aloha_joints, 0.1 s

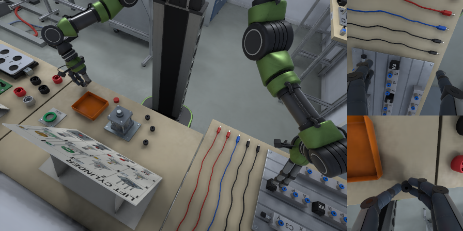R joints 29 -11 90 34 -95 65, 348 -305 36, -1 -6 -100, -10 -99 6, 13, tips 0 -15 145, 12 15 146, -12 15 146. L joints 41 33 51 -27 -113 -45, 442 593 140, 0 0 -100, -100 0 0, 126, tips 0 75 145, 12 -74 147, -12 -74 147. Torso joints 845. Base. Camera 807 267 726, -56 -12 -82, -35 93 10
[0.712, 0.570, 0.883, -0.474, -1.976, -0.784, 1.00, 0.000, 0.075, 0.145, 0.012, -0.074, 0.147, -0.012, -0.074, 0.147, 0.499, -0.187, 1.577, 0.587, -1.658, 1.142, 0.10, 0.000, -0.015, 0.145, 0.012, 0.015, 0.146, -0.012, 0.015, 0.146, 0.845, 0.000, 0.000, 0.000]

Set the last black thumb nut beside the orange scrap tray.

[0.713, 0.569, 0.885, -0.474, -1.976, -0.785, 1.00, 0.000, 0.075, 0.145, 0.012, -0.074, 0.147, -0.012, -0.074, 0.147, 0.504, -0.181, 1.534, 0.582, -1.620, 1.120, 0.00, 0.000, -0.006, 0.142, 0.012, 0.009, 0.144, -0.012, 0.007, 0.143, 0.845, 0.000, 0.000, 0.000]
